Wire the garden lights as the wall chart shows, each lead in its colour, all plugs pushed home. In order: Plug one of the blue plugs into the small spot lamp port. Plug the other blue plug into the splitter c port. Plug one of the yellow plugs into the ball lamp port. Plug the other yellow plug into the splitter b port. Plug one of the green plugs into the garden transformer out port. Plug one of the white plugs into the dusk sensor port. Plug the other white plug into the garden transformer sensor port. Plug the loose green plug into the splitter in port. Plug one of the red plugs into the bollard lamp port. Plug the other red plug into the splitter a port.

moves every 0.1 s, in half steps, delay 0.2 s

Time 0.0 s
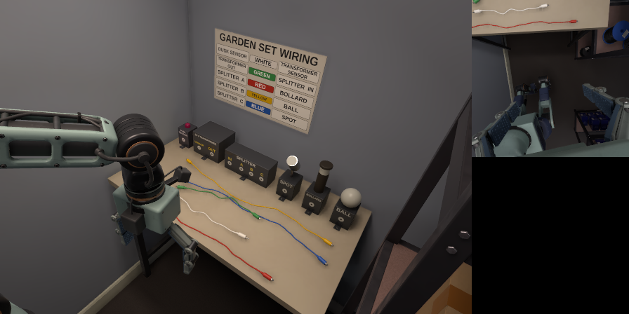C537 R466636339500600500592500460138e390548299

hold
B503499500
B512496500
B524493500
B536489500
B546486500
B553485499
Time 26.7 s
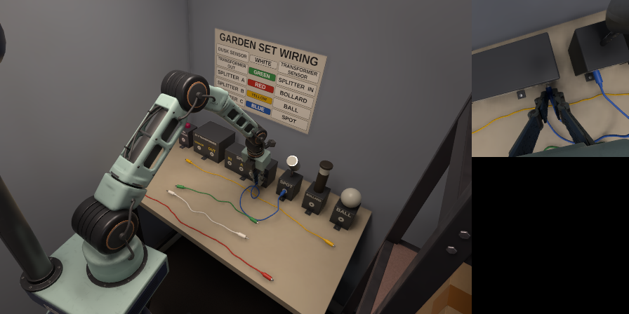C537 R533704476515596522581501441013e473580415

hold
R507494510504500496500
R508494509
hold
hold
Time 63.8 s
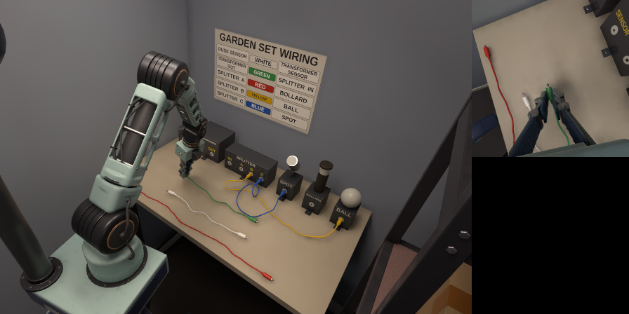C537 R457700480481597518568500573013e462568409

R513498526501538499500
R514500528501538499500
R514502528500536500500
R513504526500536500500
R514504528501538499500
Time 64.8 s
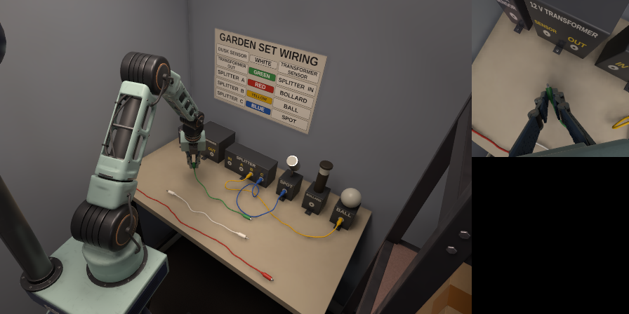C537 R464701495497596526599501511013e450570417

R513504526501536499500
R513504526501536499500
R513502526500536500500
R513502526500538500500
R513504526501536499500
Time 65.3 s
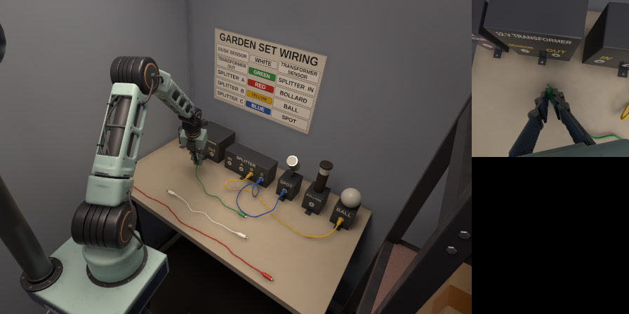C537 R468702502506596526597501476013e441575423

R513504526501534499500
R514504528500532500500
R513504526500526500500
R513504523500516500500
R512502519500508500500
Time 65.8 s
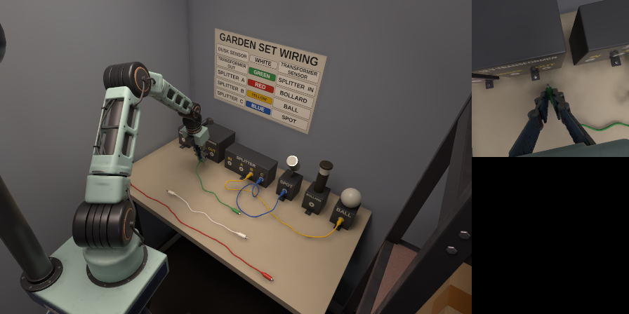C537 R472703510514597522584501446013e433582430

R508502515
R504502507
R503502503
hold
hold
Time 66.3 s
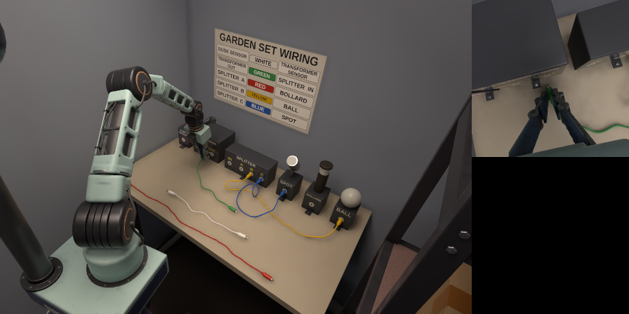C537 R474704514515597521581500441013e433586433

hold
R504498502500502500500
R508500503
R510500505
R510500508
R507500507
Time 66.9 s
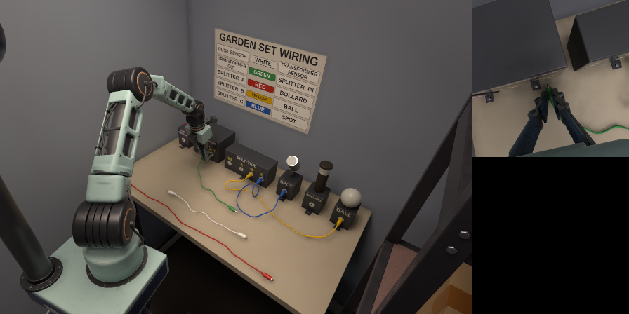C537 R475704514515597521580501441013e433587434

R505500509
R505500509
R507500507
R507500507501500499500
R508498509
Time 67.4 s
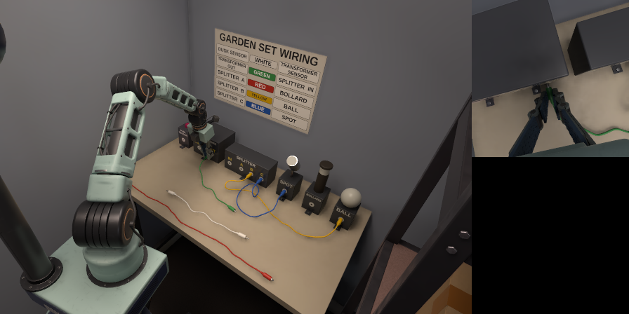C537 R477704517515597521580501441013e435588435

R511494512503500497500
R513494515506500497500
hold
hold
R509494510
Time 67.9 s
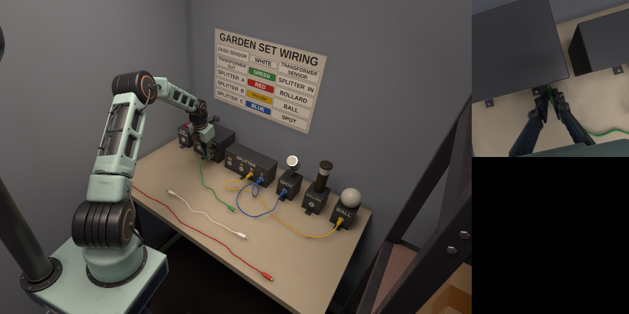C537 R478704517515597521581501441013e435590435

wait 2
R512494513504500496500
R515492519506500495500
R517492522
R520492525509500495500
R523490528
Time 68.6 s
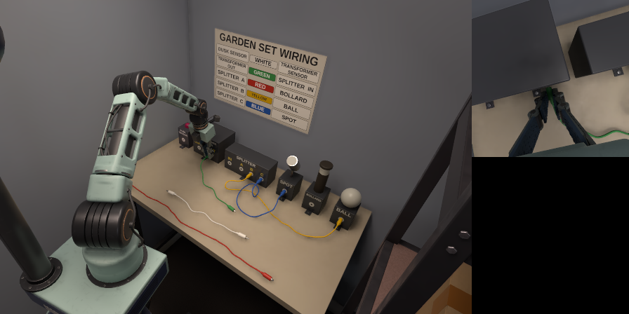C537 R478704518515597521581500441013e435590436

R525488531510500493500
R528488534512500492500
R527486533
R523484528
hold
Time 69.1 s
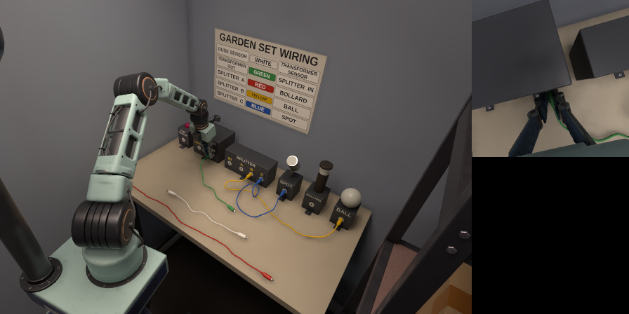C537 R479705520516596523581500441014e436591436

hold
R525484531
R528484534512500492500
R531484537
R532482539
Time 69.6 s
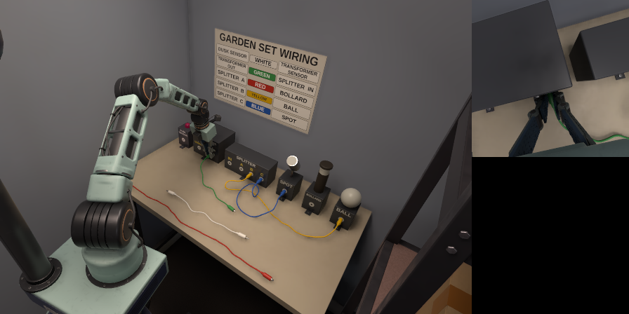C537 R479705520516596521581500441013e436592437

R532482541
hold
hold
R525486531515500492500
R517488522510500493500e489494497
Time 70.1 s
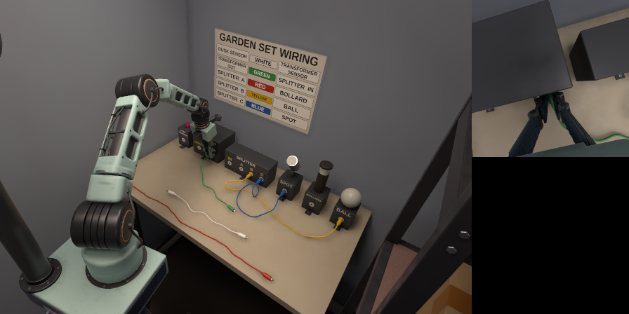C537 R479704520515597521581500441013e437593437

R512490513507500496500
R505492506504500499500
R497494497503500500500
R493496490500500500510
R492496488499500501508
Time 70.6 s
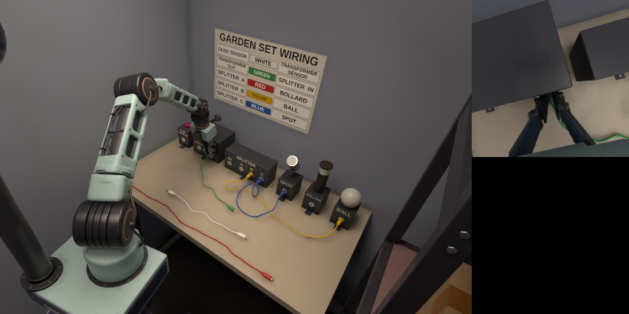C537 R479705520515596521581500441013e436592437

hold
hold
R499502499
R495500494496500504500
R492500488490500507500
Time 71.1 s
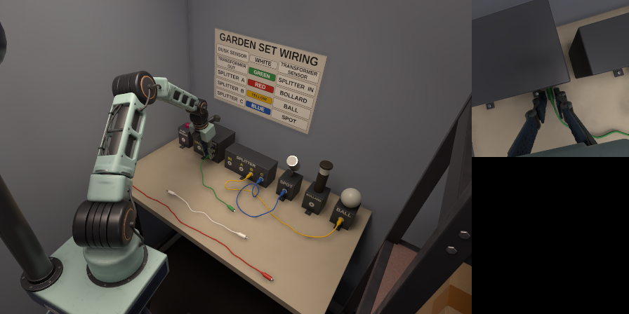C537 R478704518515597521581500441021e435590436

R488504481487500509500
R484504479485500511500
R488502484488500508500
R491502490493500507500
R495502494496500504500
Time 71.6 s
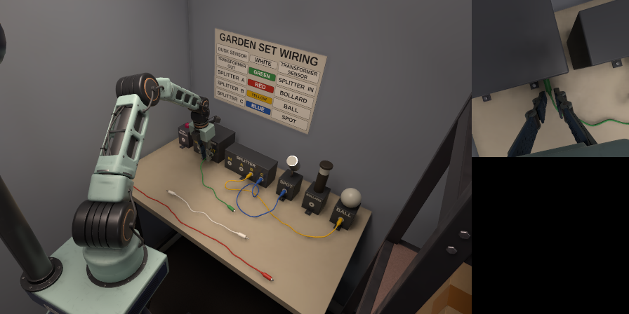C537 R475704514508599511581500441021e437591437

hold
hold
R501500499500500500479
hold
hold
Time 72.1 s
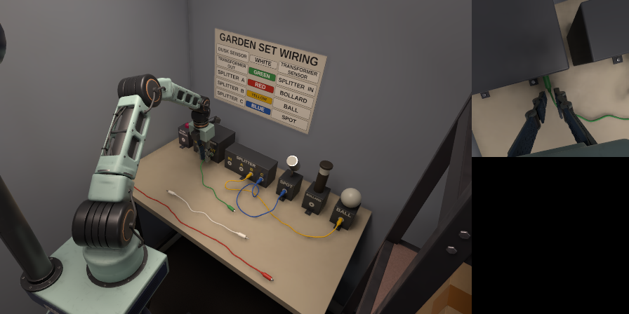C537 R474705513506599509581500441021e438592437

hold
hold
hold
R500498503
R504498507501500499500
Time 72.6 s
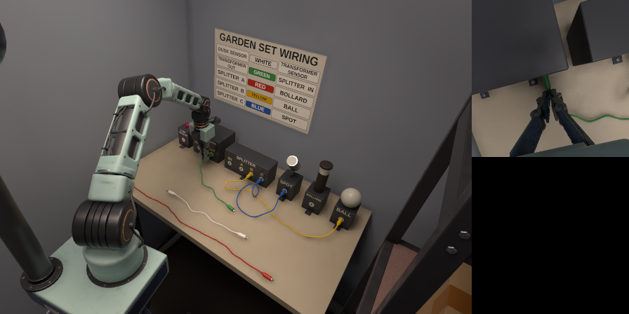C537 R474705513506599509581500441005e438592437

R508496512
R513496518506500497500
R517494522507500496500
R521492527
R523492528509500495500
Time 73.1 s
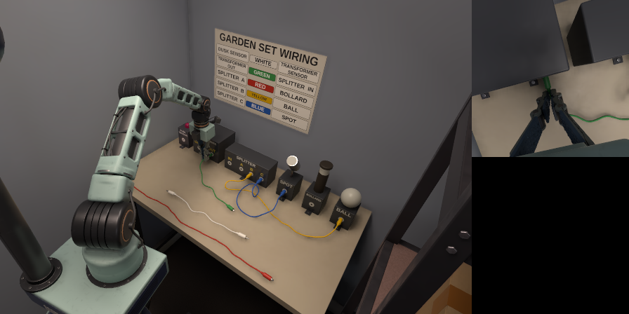C537 R475705513506599509581500441005e438593437

R527490533
R529488536512500492500
hold
R528488534
hold
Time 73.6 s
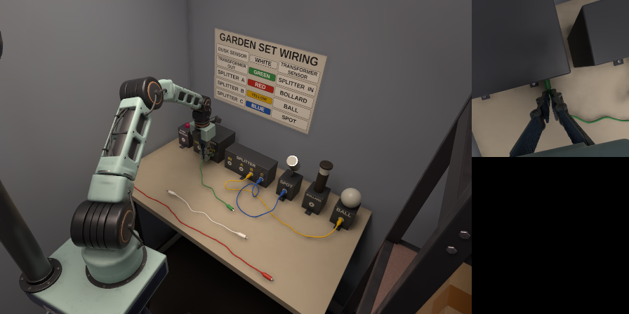C537 R475705514506600508581500441006e439595438

hold
R523490525509500495500
R517492519507500496500
R511494515504502496500
R507496510503502497500
R503498503
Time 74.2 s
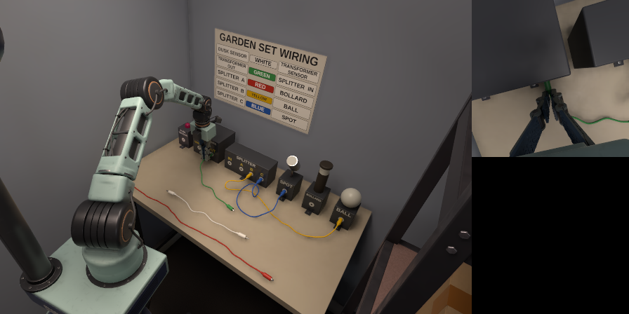C537 R475705514505600508581500441006e439595438

R499500499500500500500
R497500497
hold
hold
R497500497500500500521
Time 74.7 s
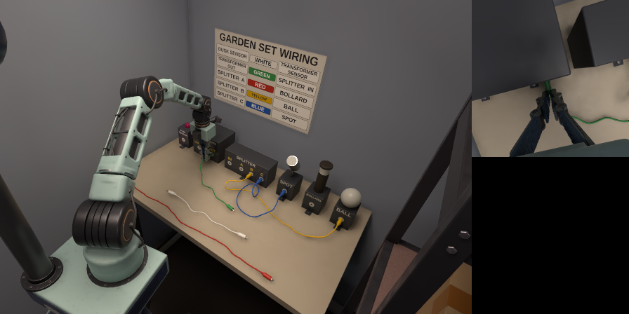C537 R475705514506600508581500441006e439594438

hold
hold
hold
hold
hold
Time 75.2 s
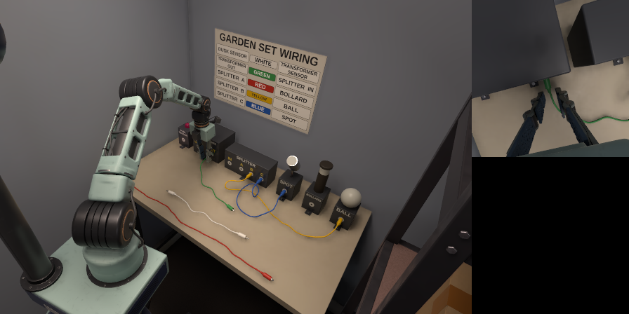C537 R475705514506599508581500441027e438594438

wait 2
R499492499
R495482494500496500505
R489474485500488500500
R486474475501480499500
R483478469503472500500
R479484465503464500500
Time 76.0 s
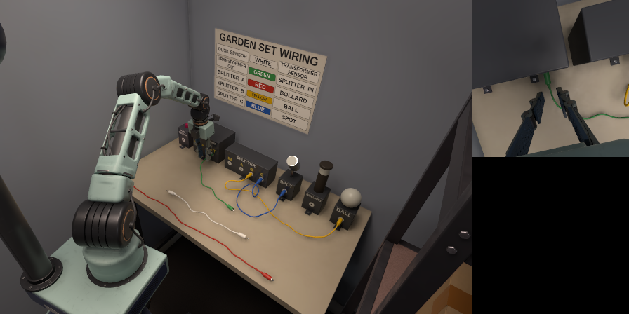C537 R473701512506599509584500446032e438590436

R481488464503462497500
R478492463503462497500
R478496463503464500500
R481500464501464501500
R481500464503462500500
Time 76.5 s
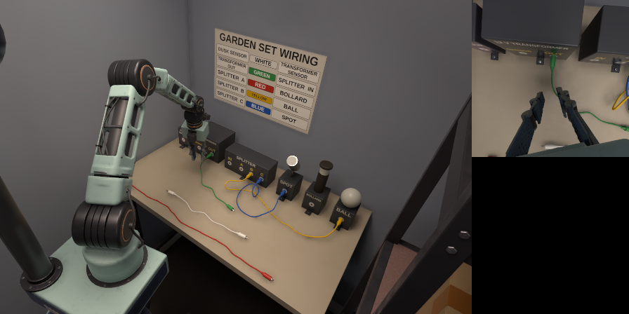C537 R467697502503599514597500477032e438578426

R478500463503462500500
R479500462503462500500
R479502462503462500500
R478502463501464501500
R478502463501464501500
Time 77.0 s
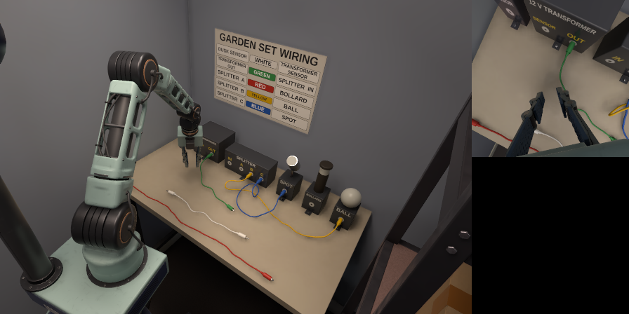C537 R462697492498598518599500513032e443570418

R479502462503462503500
R479502462503462503500
R479502462503462503500
R477502462501462501500e514488480
R479502462503464503500e512490481
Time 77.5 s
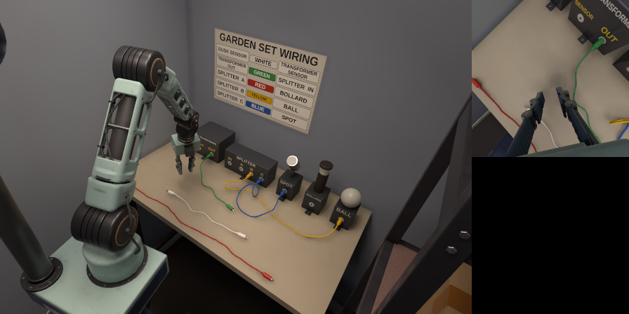C537 R456698481490598519588500547032e448565410

R479502462503462503500e520492480
R479502462503462503500
R478502463503462503500
R479502462500468503500
R479502462500474503500
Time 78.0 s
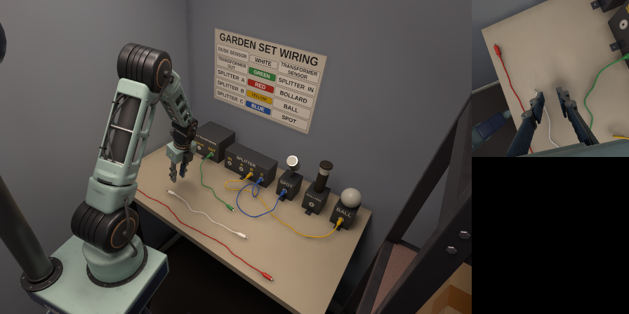C537 R450698471482597516566500575032e453563404

R483500472500482503500
R490500482
R496500493500498500500
hold
hold
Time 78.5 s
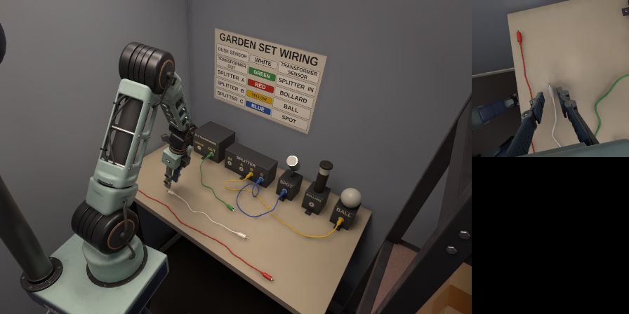C537 R446698463477597513551500586032e456561401

hold
R500508500499498501500
R501518499
R501534499500496500500
R501548499
R501550501500496500500
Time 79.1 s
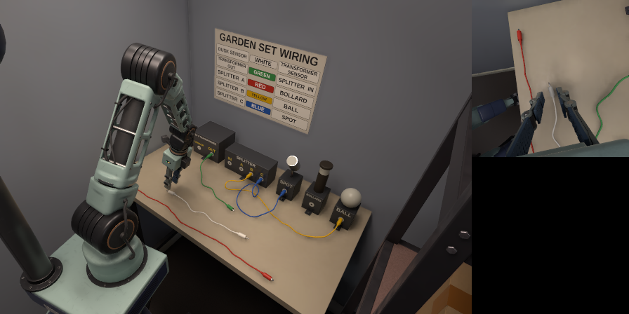C537 R446700463477596513551501586032e457562402

R503542500
R500526500
R500516500
hold
hold
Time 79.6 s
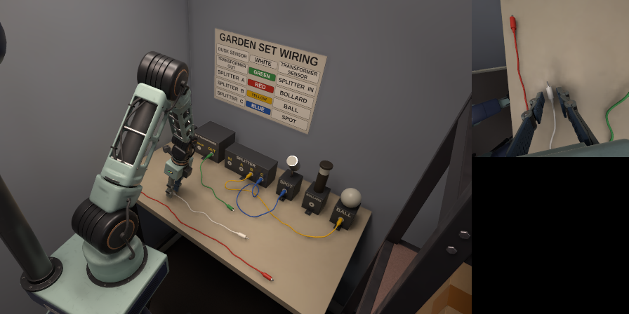C537 R446711463476596512548501588032e462569409

R500502500500500500468
hold
hold
hold
hold
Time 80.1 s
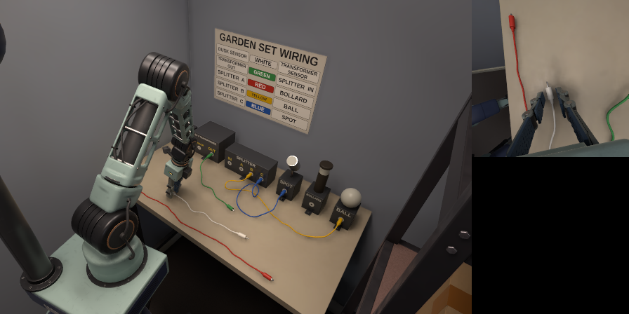C537 R446712463477596512548500588026e462569409

hold
hold
hold
R500490500500502500500
R501480501500504500500
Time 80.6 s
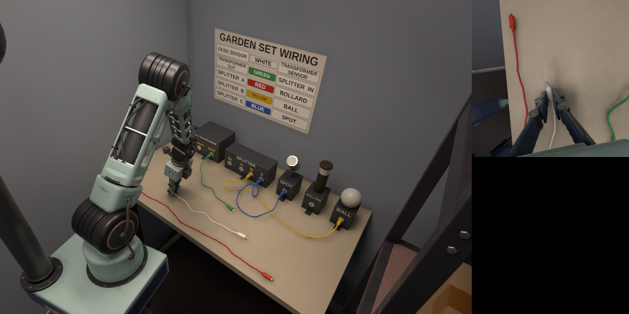C537 R446712463477596512548501588013e462569410

R500464506500510500500
R495452512500516500500
R493450525500524500500
R491460541500532500500
R489474550500536500500
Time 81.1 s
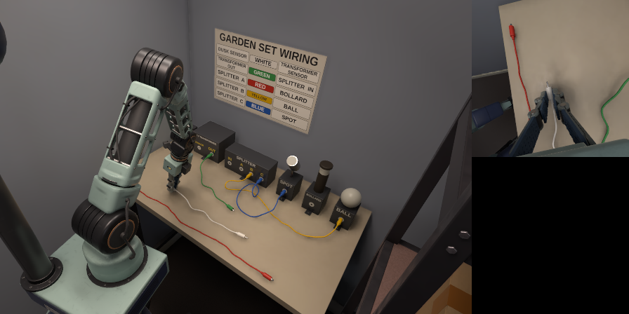C537 R446705464478596514555501584013e458565405

R487482557500538500500
R487492557500536500500
R486498559500536500500
R486500559501536499500
R487500557501538499500
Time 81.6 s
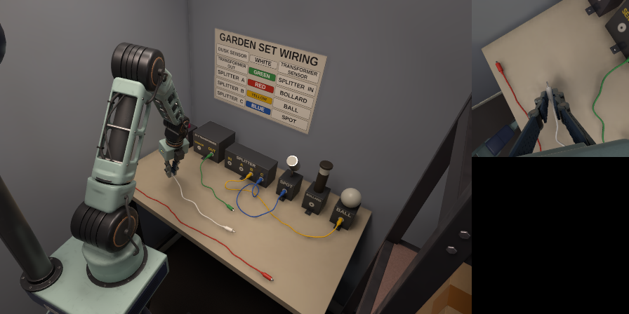C537 R443698478483597520579501561013e448563408

R486500559501538499500
R486500559500538500500
R487500557500538500500
R487502557503538500500e446524530
R487500560503536500500
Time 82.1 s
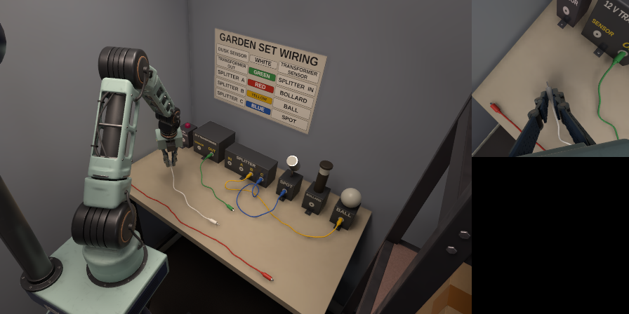C537 R439698494492597524595501530013e437568416

R486500559501536499500
R486500559500538500500
R486502559500538500500
R488500559501538499500
R490502558501536499500
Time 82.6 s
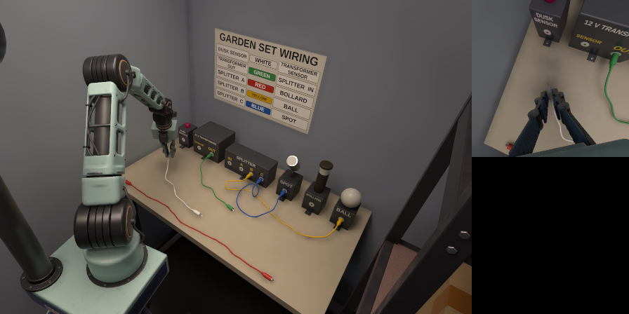C537 R435699510500597525600501495013e423576425

R490504558501538499500
R493506558503538500500
R498508558503534500500
R505510557500532500500
R513516553500526500500
